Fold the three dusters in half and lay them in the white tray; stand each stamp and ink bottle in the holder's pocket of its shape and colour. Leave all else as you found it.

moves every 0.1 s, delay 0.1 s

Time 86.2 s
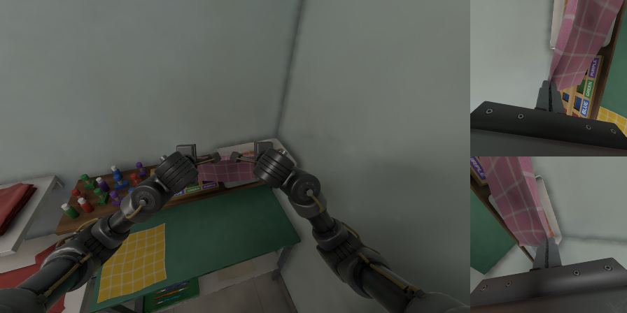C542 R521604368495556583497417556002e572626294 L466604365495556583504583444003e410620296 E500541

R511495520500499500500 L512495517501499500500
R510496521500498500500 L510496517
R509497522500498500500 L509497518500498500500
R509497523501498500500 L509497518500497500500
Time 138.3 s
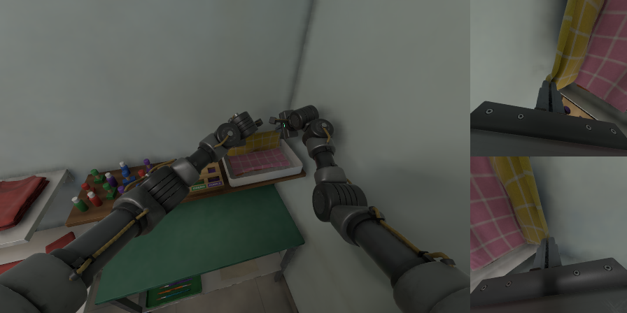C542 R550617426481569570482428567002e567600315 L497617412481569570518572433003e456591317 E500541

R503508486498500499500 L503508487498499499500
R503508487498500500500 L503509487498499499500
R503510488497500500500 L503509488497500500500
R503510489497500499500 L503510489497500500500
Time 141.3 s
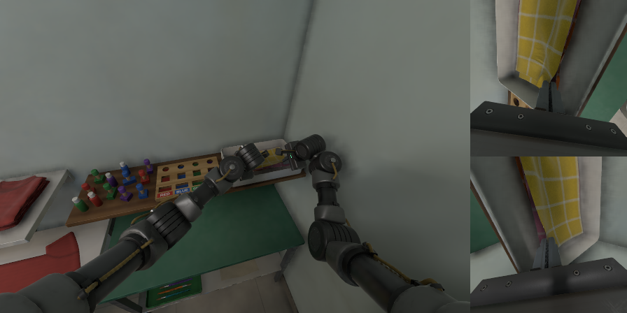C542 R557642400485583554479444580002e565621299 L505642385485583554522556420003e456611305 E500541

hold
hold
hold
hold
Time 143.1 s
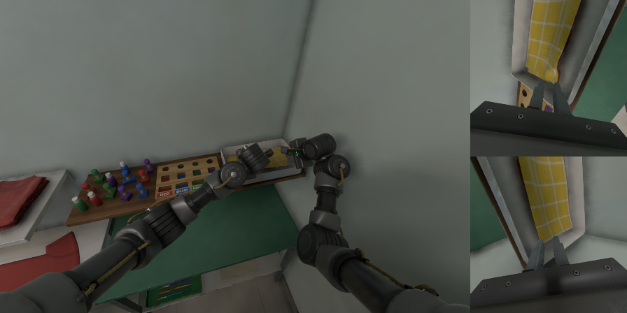C542 R559631394484577562480436574018e557623297 L506631380484577562520564426018e452612306 E500541

R501484486508503502500 L499486492507503502500e484495507
R500486484508505502500 L498487492508505502500
R499489482507506501500 L497488493507506501500
R498494481504506501500 L497488494506505501500
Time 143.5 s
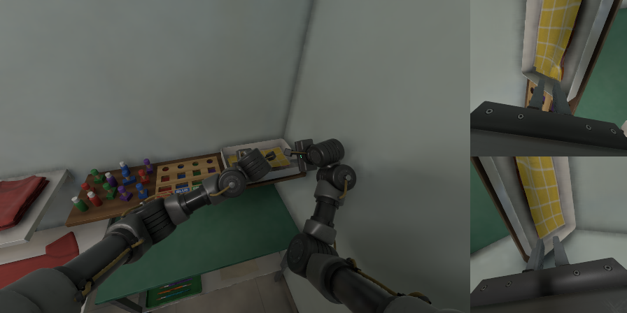C542 R560625388485569571486428568018e550627291 L505626376485569571514572432018e446610308 E500541

R498498481503506500500 L496489494504504501500
R496501480502506500500 L496490494503503501500
R495504479502506500500 L495491494503503500500
R493504478502506501500 L495490495503503500500
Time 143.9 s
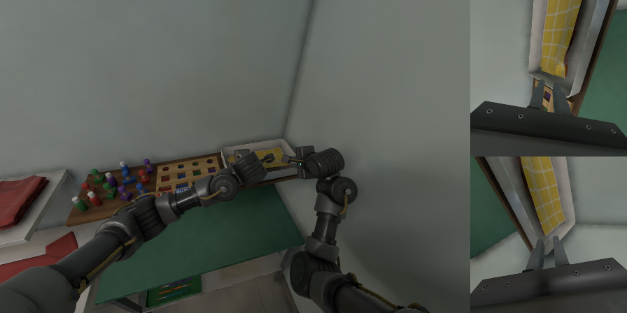C542 R558624380491566575492425565018e552633283 L504621374489565575510576436018e440609309 E500541

R492505477501506500500 L494491495502503500500
R491506477501505500500e527511482 L493492496502502501500
R493508478500504500500e522508483 L493493497
R495508479500504501500e516507484 L494494499502501500500
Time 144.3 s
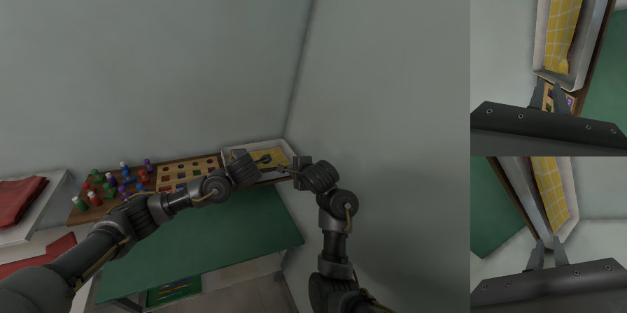C542 R555626370498564577497423564018e562640274 L501618372491562578507578438018e436609310 E500541

R496509480499503501500e513507484 L494495499
R496511481498503500500e510507485 L493495498501501500500
R496513481497502500500e507506486 L493495498501501500500
R496515480496502500500e504505485 L493496499
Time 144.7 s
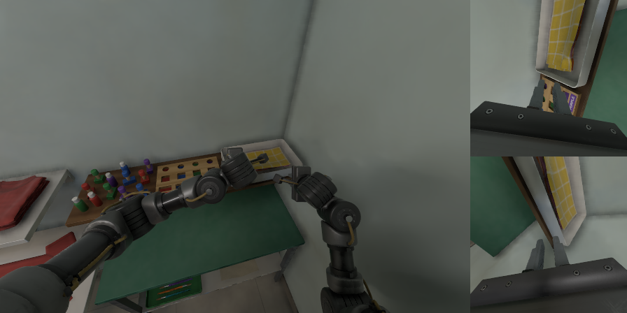C542 R553630362501566575501425566018e569642267 L499615371492561579506579440018e432608310 E500541

R497517480495502500500e501505485 L494495500501500500500
R498517481495502500500e499505485 L494496500501500500500
R498517483495501500500e495505486 L494497500
R498515487495501500500e494504488 L495498500501500500500
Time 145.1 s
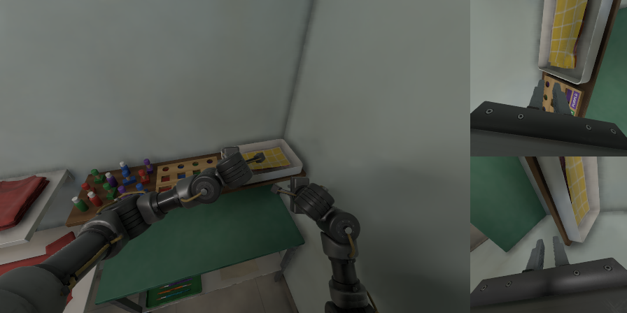C542 R552637354503571571503429570018e570645261 L496614371493560580506580441018e430608310 E500541

R499512490496501500500e495503491 L496499500
R499508493497500500500e496502493 L497499501
R500505496498500500500
R500502498
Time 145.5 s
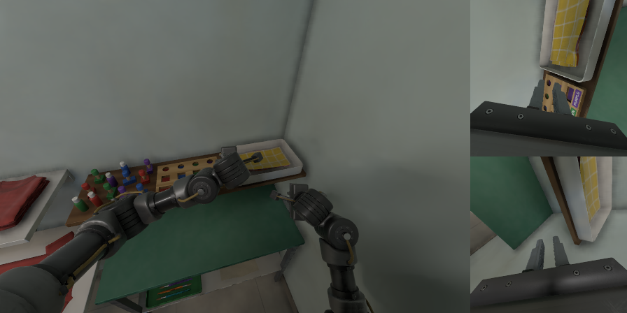C542 R552642350503574567503433574018e569646257 L494613371493559580506581441018e428608310 E500541

L500500500
hold
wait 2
L498499502501500500500
L495496506503500500500
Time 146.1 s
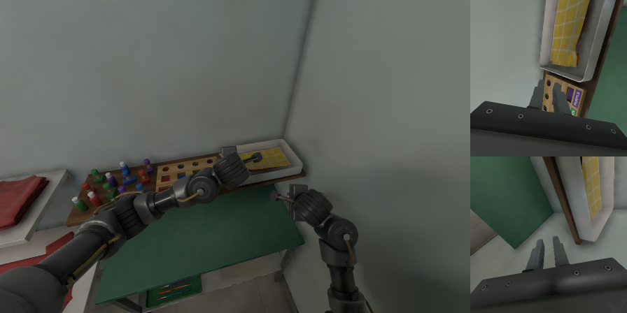C542 R552642350503574567503433574018e568646257 L494613371493559580506581441018e428608310 E500541

L491493511506499499500
L486490516508499497500
L481487520510499496500e474487504
L476484523511499495500e469484503
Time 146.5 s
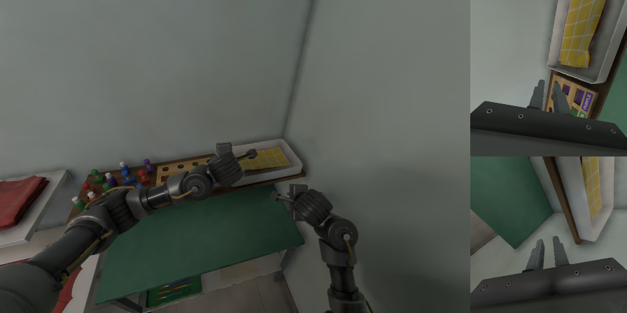C542 R552642350503574567503433574018e568646257 L490610377493551585509586449018e423604311 E500541

L472482525512500493500e463478503
L468482525512501492500e458473502
L463483524510502491500e454470499
L459485521507503491500e452467496
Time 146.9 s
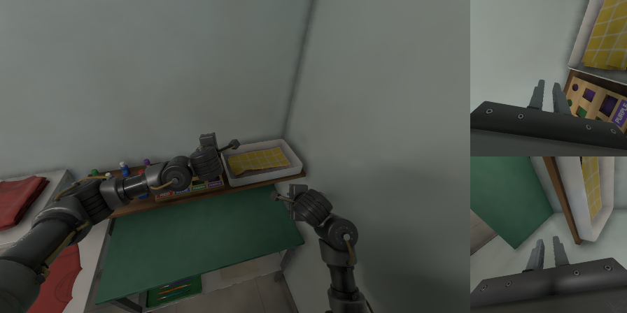C542 R552642350503574567503433574018e569646257 L478603387497537593517592464018e408596313 E500541

L451488518504503489500e449464490
L445493513500502488500e448463485
L437498508496500486500e449462479
L432502501491497485500e451464475
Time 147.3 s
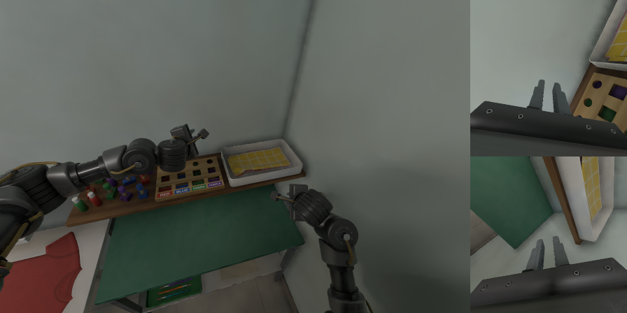C542 R552642350503574567503433574018e568646257 L457599394506532594531590468018e387580309 E500541

L425506493487494484500e452463470
L419508484484490483500e455465465
L416512475482486481500e457469460
L416512467481483480500e462471457
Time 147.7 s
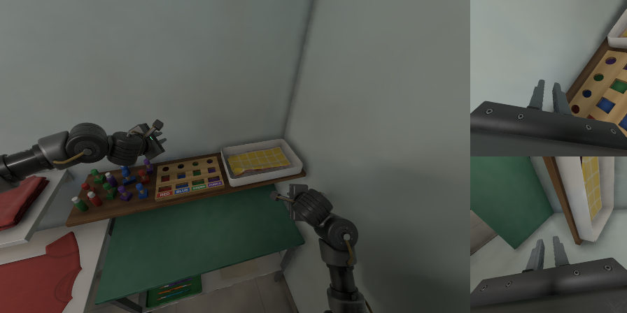C542 R552642350503574567504433574018e568646257 L425602390505548588554573457018e368566297 E500541

L418513459480480480500e466474456
L424514453480477480500e472480457
L432513449481475480500e477485458
L440513447482474480500e481489459
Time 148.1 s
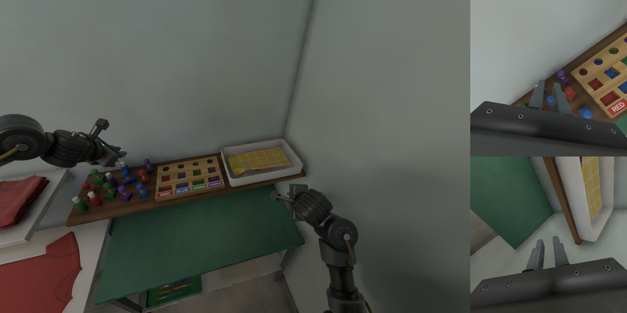C542 R552642350503574567503433574018e568646257 L392607372499569572583541462018e353555278 E500541

L450511448484475482500e485492462
Re500501499 L459510451486477484500e488494466
L469509457488480487500e491497473
L477507464490483489500e494498478
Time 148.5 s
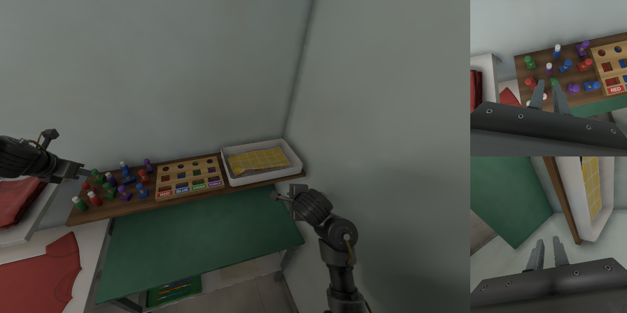C542 R552642350503574567503433574018e568646257 L372612351497584555599512488018e346552261 E500541

L484505472492487492500
L491503482495491495500
L496502491497495497500
hold
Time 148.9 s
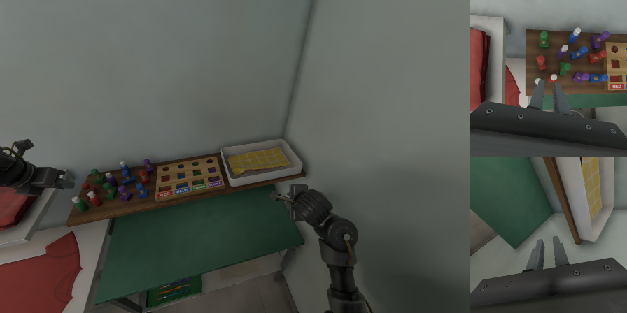C542 R552642350503574567503433574018e568646257 L366614340497589546600500505018e344552253 E500541

hold
hold
hold
L498503501500500500520
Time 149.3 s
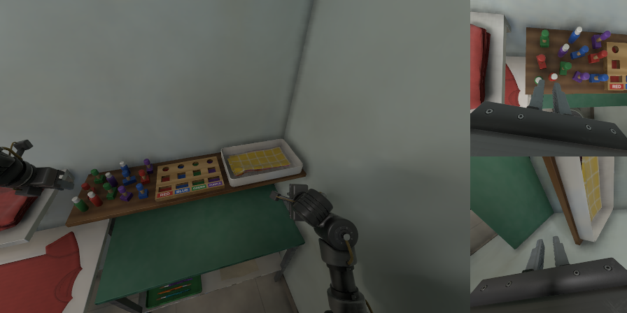C542 R552642350503574567503433574018e568646257 L366614340498589545600500506018e343552253 E500541

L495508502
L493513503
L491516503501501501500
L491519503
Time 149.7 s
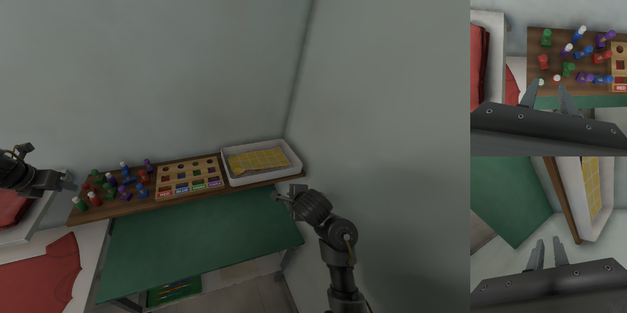C542 R552642350503574567503433574018e568646257 L364618341498589545600500506038e343552253 E500541

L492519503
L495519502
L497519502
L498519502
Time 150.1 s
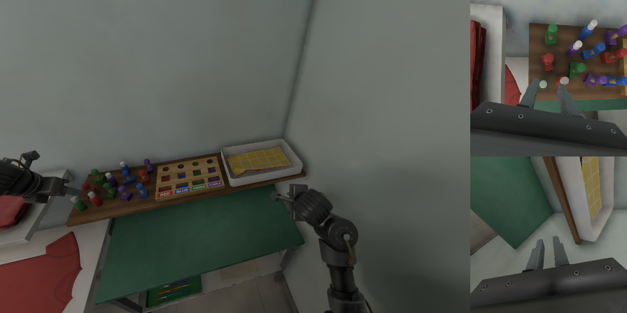C542 R552642350503574567503433574018e568646257 L361626342497589545600501505038e343554253 E500541

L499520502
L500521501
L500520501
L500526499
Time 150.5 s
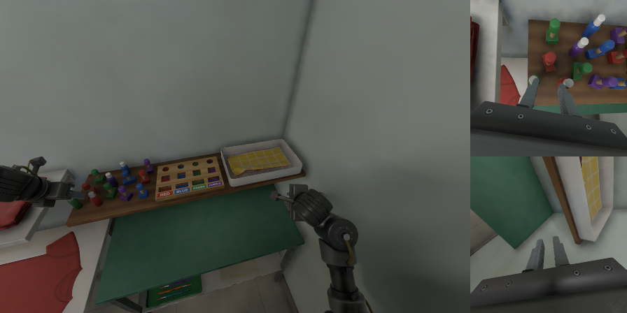C542 R552642350503574567504433574018e568646258 L360632344496588547600502505038e343556255 E500541

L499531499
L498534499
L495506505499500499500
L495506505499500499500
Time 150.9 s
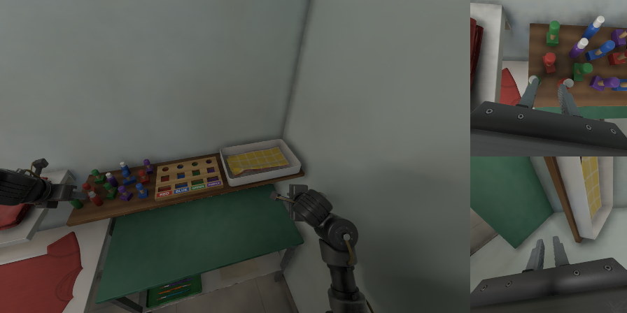C542 R551642350503574567504433574018e567646259 L359632345492586550600506506039e341557256 E500541

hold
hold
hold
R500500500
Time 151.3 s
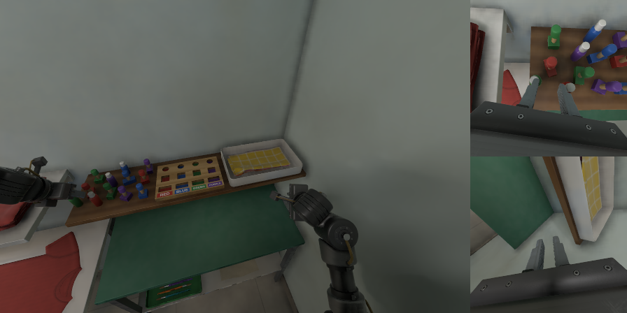C542 R552642350503574567504433574018e568646257 L359631345491586551600506506038e343557254 E500541

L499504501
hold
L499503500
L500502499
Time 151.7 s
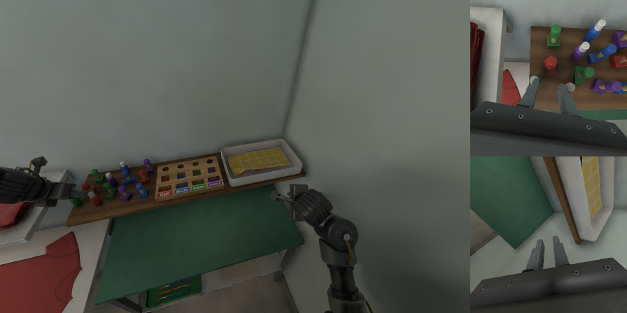C542 R552642350503574567504433574018e568646257 L359631345492586551600506506038e343557254 E500541

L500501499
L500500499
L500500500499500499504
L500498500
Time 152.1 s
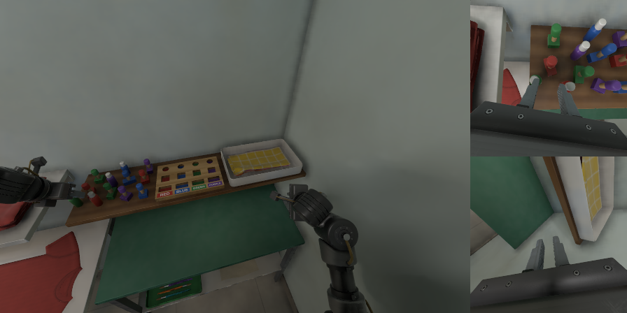C542 R552642350503574567503433574018e568646257 L359631344492586550600505506038e343557254 E500541

L501496499
L501492499
L501490498
L500490499
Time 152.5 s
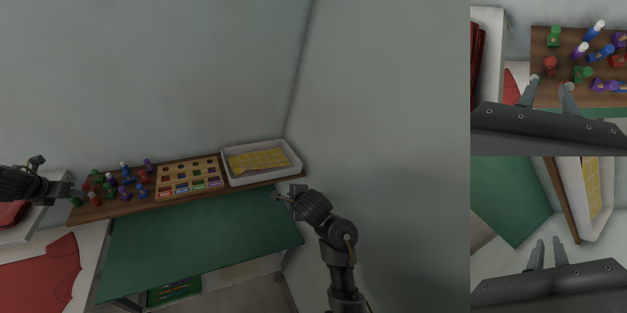C542 R552642350503574567503433574018e568646257 L360629344493587549600505506042e344556254 E500541

L500492499
L499494500
L498495501499500499500
L496496501499500498500
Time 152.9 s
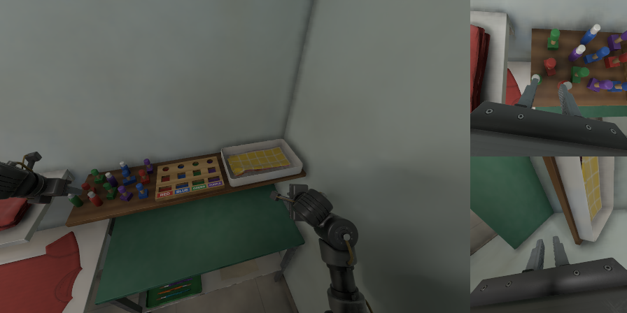C542 R552642350503574567503433574018e568646257 L359626344493587549600504506042e343556253 E500541

L494496502498501497500
L491497502497501497500
L491497502497500497500
L491498503498500498500
